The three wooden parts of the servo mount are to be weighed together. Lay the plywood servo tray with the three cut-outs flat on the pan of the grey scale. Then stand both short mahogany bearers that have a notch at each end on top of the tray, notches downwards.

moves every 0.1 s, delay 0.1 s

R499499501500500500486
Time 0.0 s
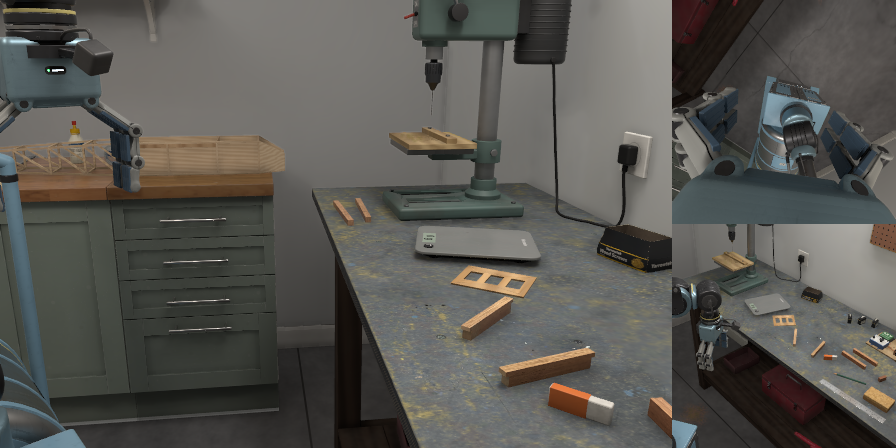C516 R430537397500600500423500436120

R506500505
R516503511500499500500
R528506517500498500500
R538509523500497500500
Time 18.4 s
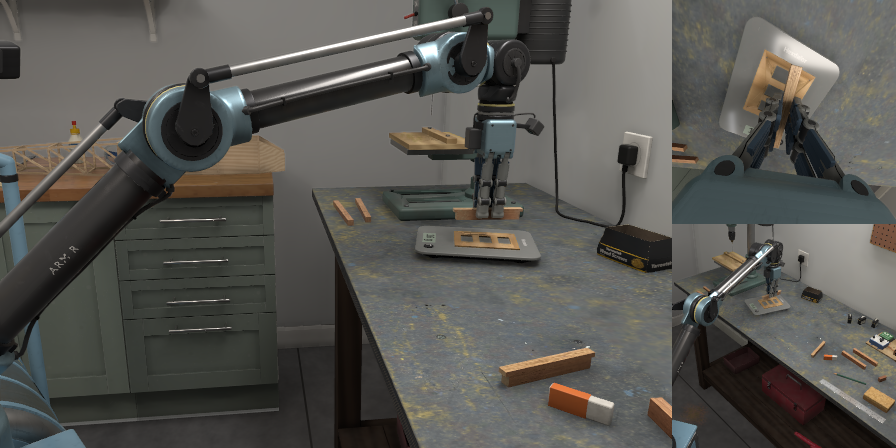C516 R572567511499600499501499400012

R504518524501515499500
R502517511500511500500
R500510503
hold
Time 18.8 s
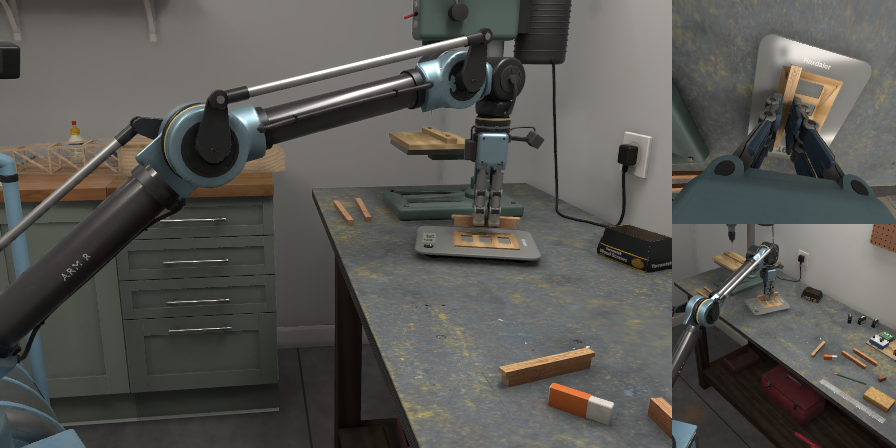C516 R574574519500600500482500402012

R499499500500500500500
hold
hold
hold
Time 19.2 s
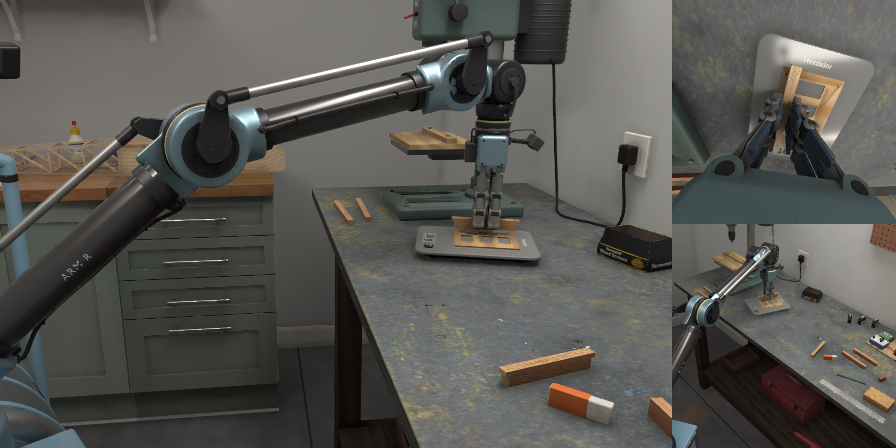C516 R574574519500600500482500402012

R499503501
R499507501
R500508501
R500505500500500500526
R499502500
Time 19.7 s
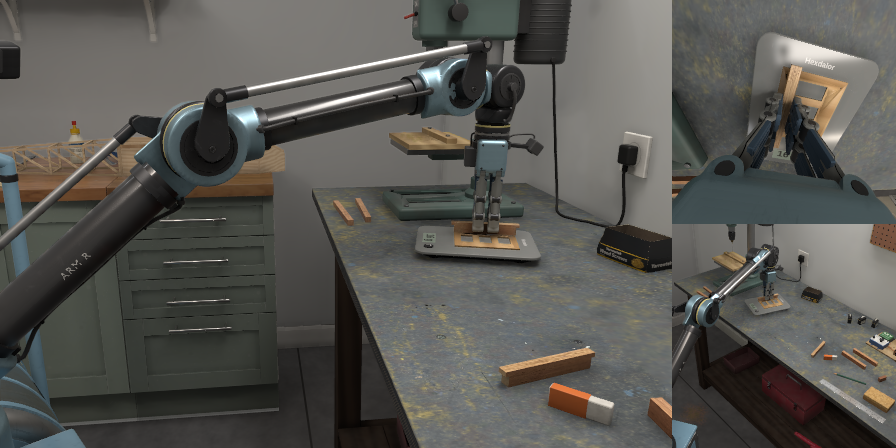C516 R574577519500600500482500402012

hold
hold
hold
hold
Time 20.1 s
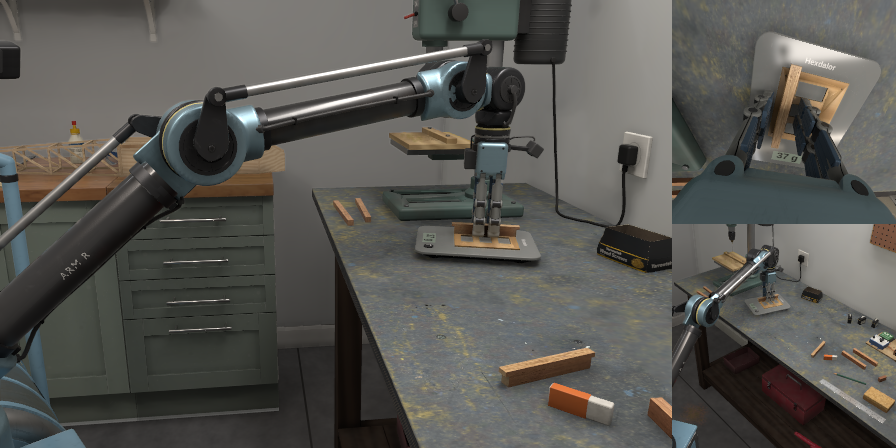C516 R574577519500600500482500402038

R499489500
R499477496
R498470483500499500500
R497472468500497500500
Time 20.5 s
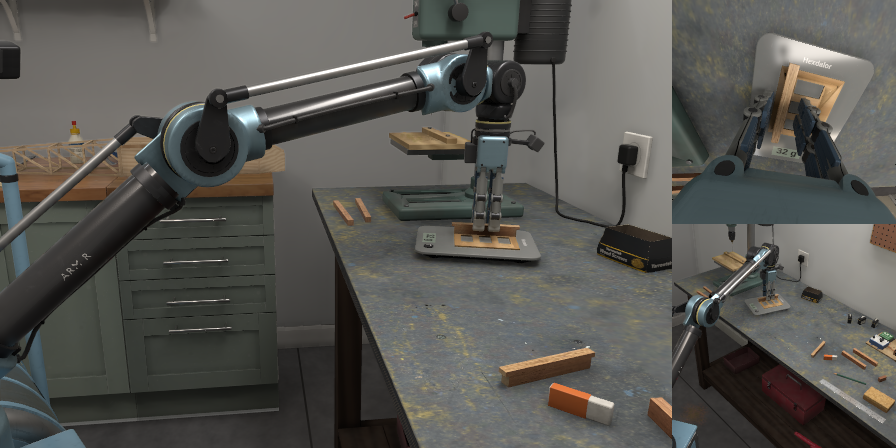C516 R574573518500600500482500402038

R495480454500495500500
R494489449500494500500
R494496446500493500500
R494499446500493500500
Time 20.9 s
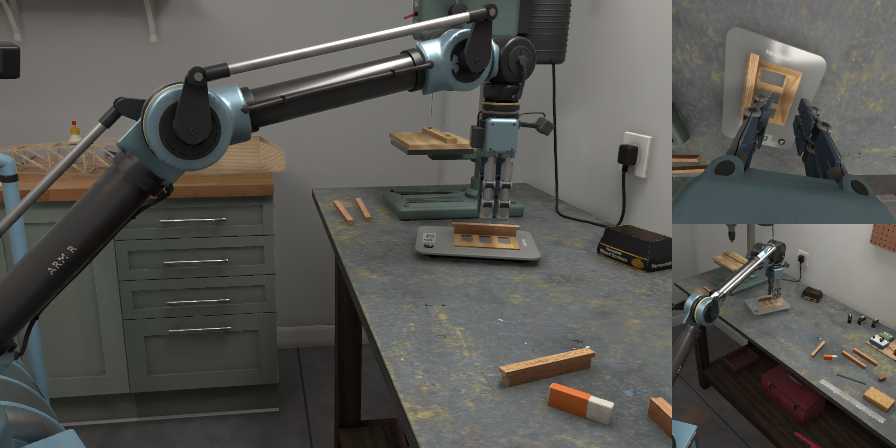C516 R572565501500600500488500401038

R494500446499493500500
R495499446499493500500
R494499446499493500500
R494499445500493500500
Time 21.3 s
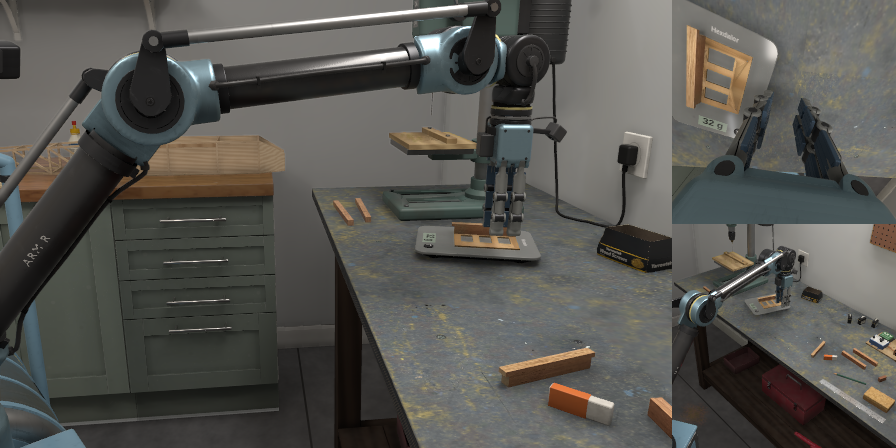C516 R570565478500600500498500400038

R494500446500493500500
R495500446499494500500
R494499447499494500500
R494499446499493500500
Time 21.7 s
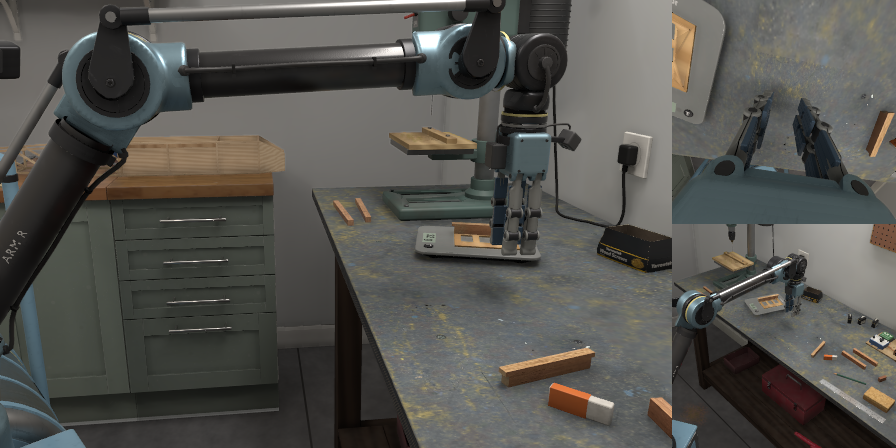C516 R568565455500600501508501400038

R494499446499493500500
R495500446499493500500
R495500446499493500500
R494500446499493500500
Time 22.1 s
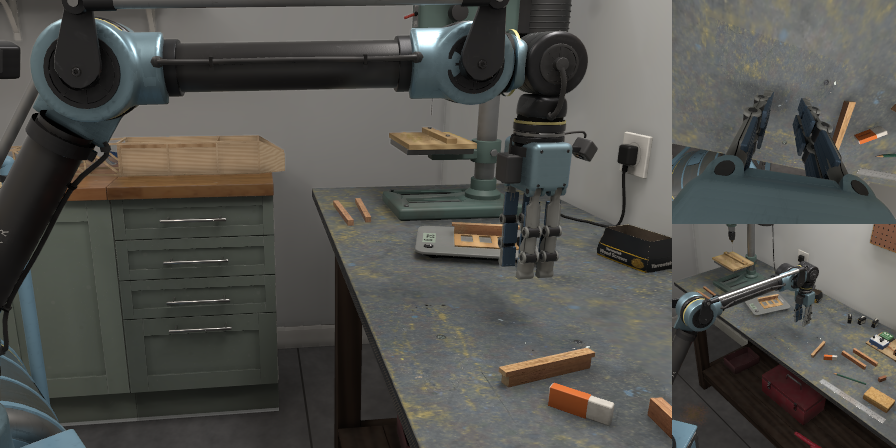C516 R565566432500600500518500402038

R494501446500493500500
R494503447500493500500
R495509453499494500500
R496516463499494500500
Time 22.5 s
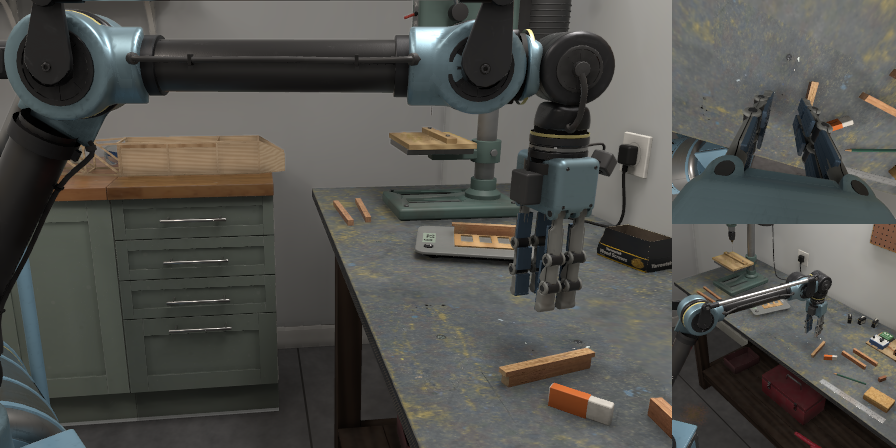C516 R563567409500600501528501404038

R498519478499494500500
R499517490499496500500
R499510499499498500500
hold
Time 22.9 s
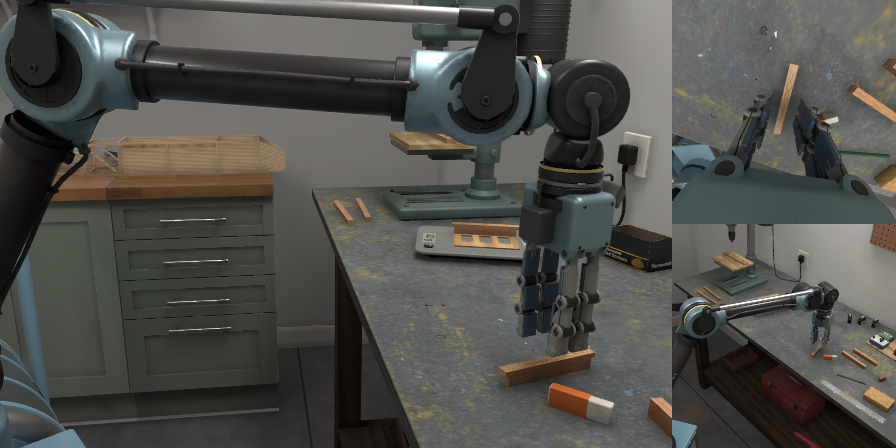C516 R562574398500600500536500407038

hold
hold
R499507501
R499515501
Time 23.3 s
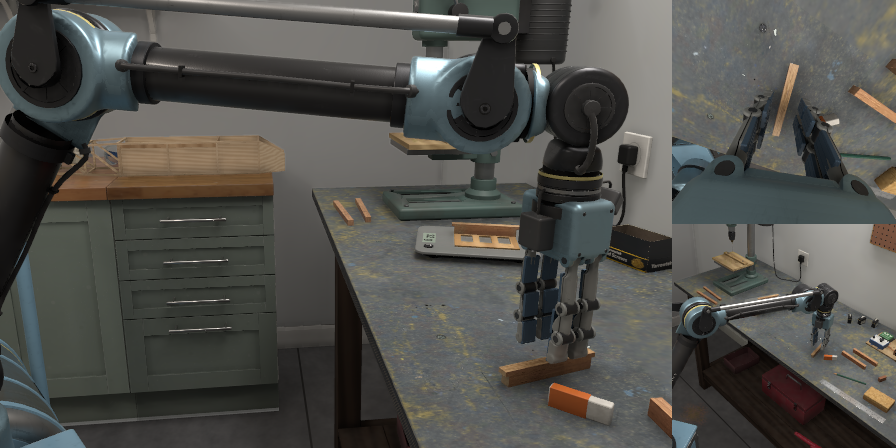C516 R562575398500600500536500407038

R499517501
R499512501500501500500
R500506501
hold
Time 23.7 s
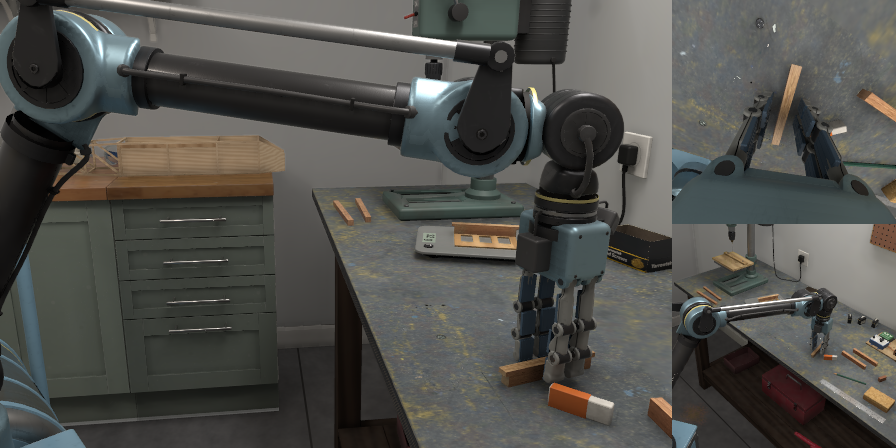C516 R562582398500600500536500407038

R499499501
R499499501500500500462
hold
hold
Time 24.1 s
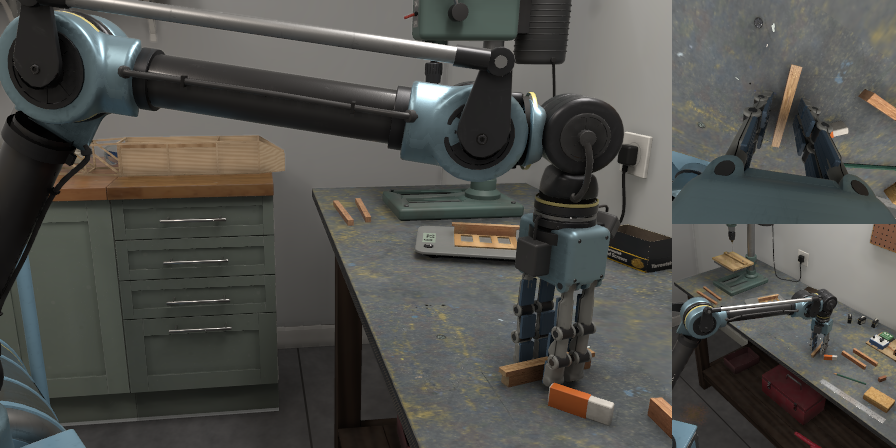C516 R562582398500600500535500407037

hold
hold
hold
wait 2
R499488502
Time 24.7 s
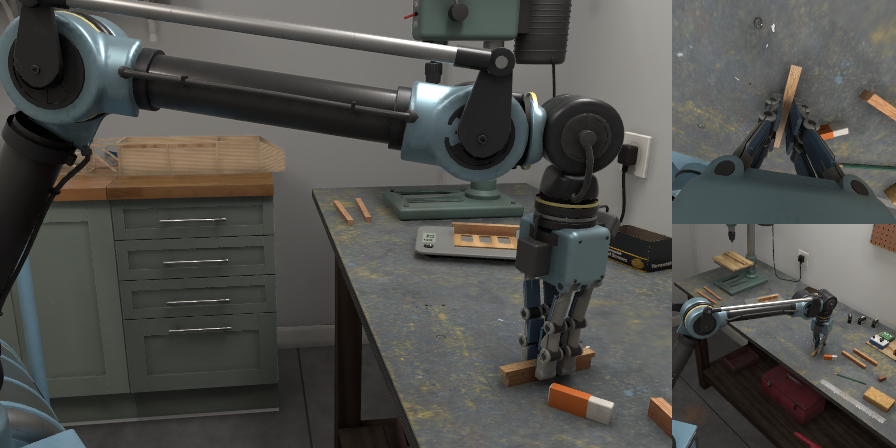C516 R562582398500600500535500407012

R500476504
R500466513500501500500
R501464525500503500500
R502471539500505499500
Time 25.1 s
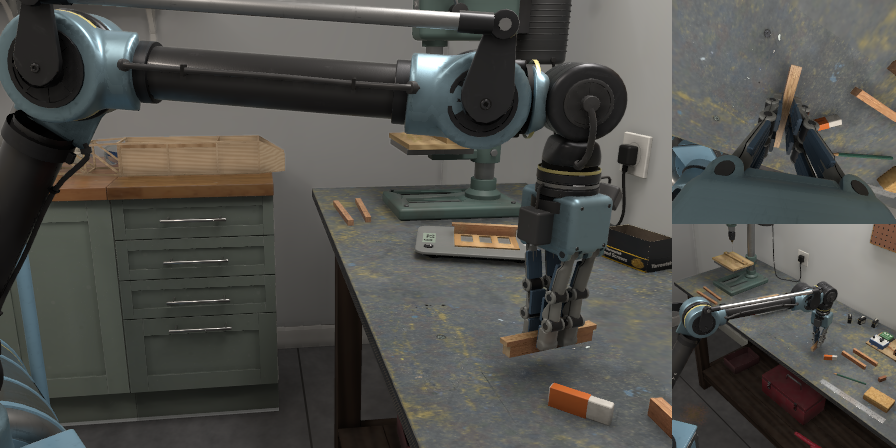C516 R562572401500600500534500406012

R503482549500507499500
R504492555500508500500
R504497556500508500500
R504499555500507500500
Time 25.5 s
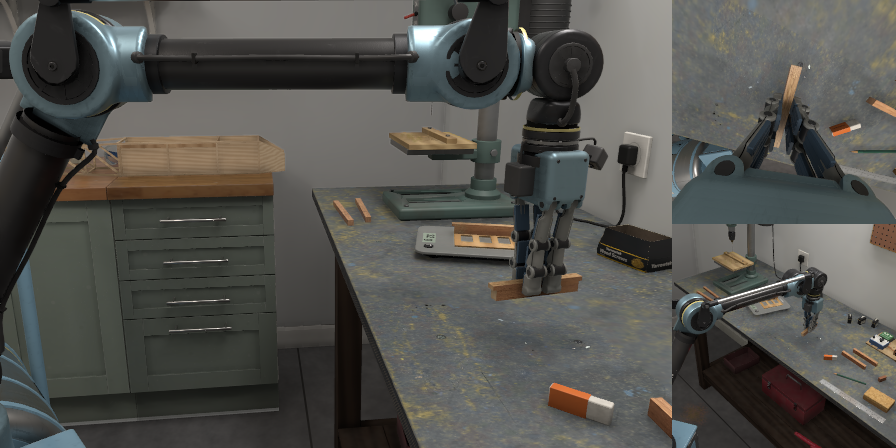C516 R564566421500600499525500403012

R504499555501507500500
R504500555501508500500
R504500555501508500500
R503499555500507500500
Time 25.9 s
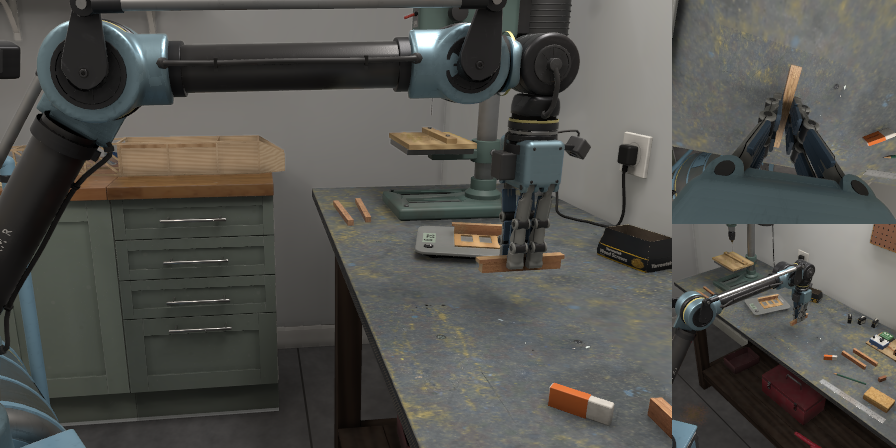C516 R566566444500600500514500401012

R504499555500507500500
R504499555501508500500
R504499555501508500500
R504500555501507499500
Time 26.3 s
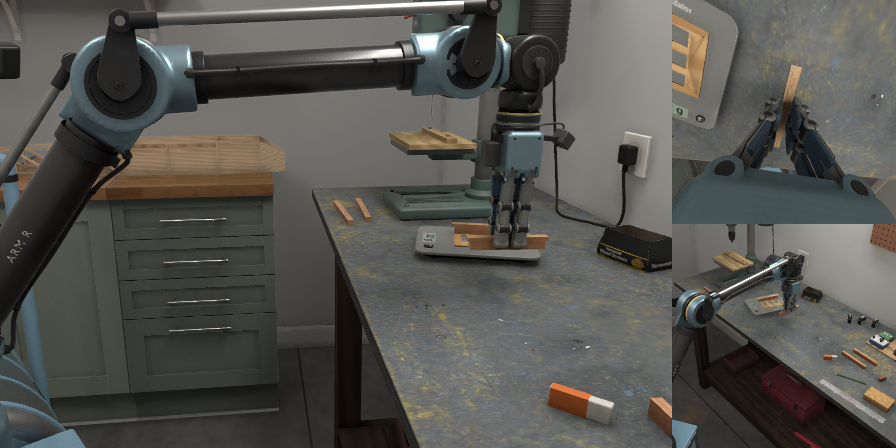C516 R568566467500600500503500400012

R504500555500507499500
R504501555500508500500
R503503554500508500500
R503508548501507500500
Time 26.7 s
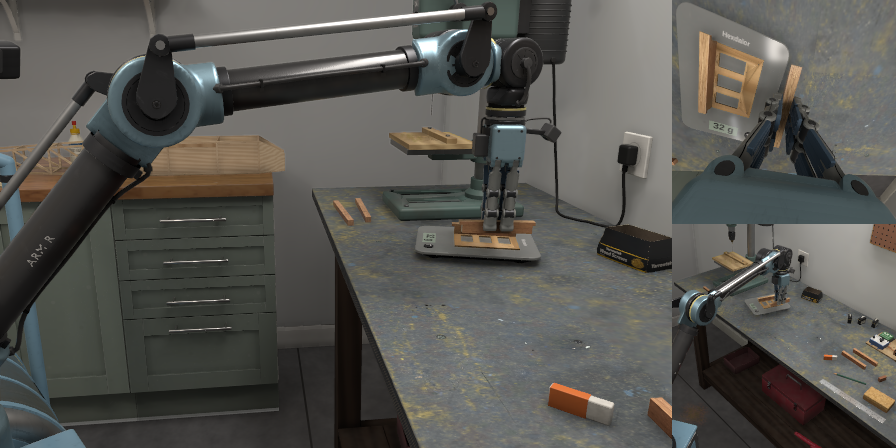C516 R570566490500600499492499400012

R502514540501507500500
R502517525501506500500
R500516511500504500500
R500510502500502500500
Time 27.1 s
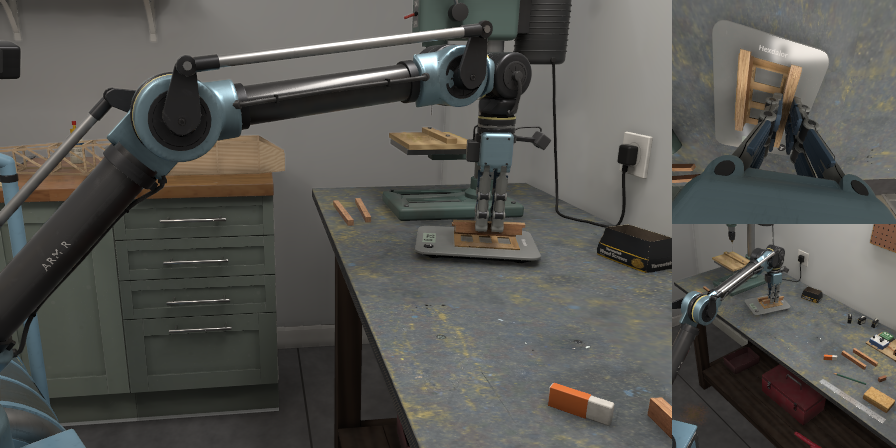C516 R571572503500600500483500402012

R499503501
hold
hold
R499504500
R499508500
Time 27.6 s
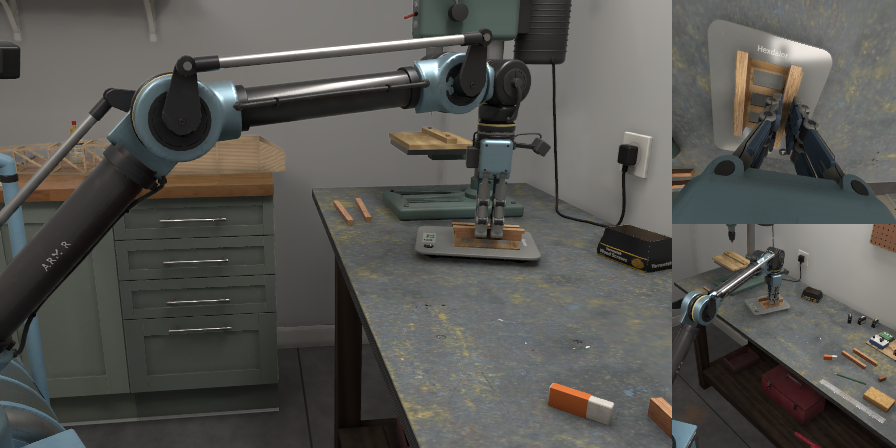C516 R571574504500600500482500402012

R499508500
R499505501500500500526
hold
hold
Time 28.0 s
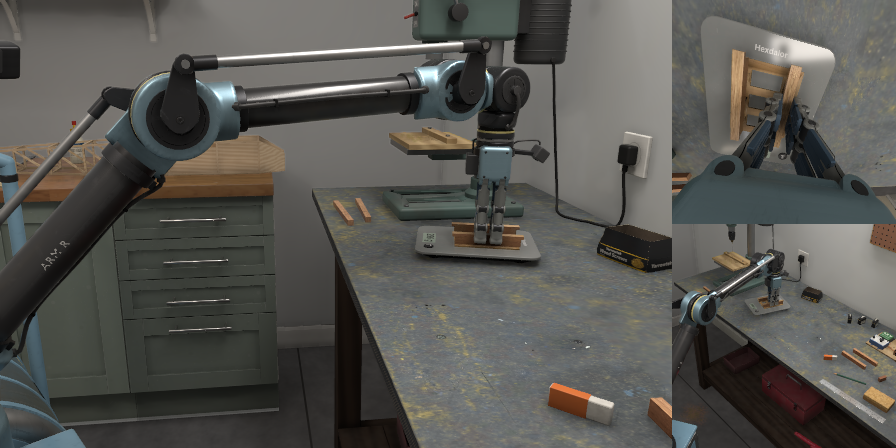C516 R571577503500600500482500402015

hold
hold
hold
R499489500
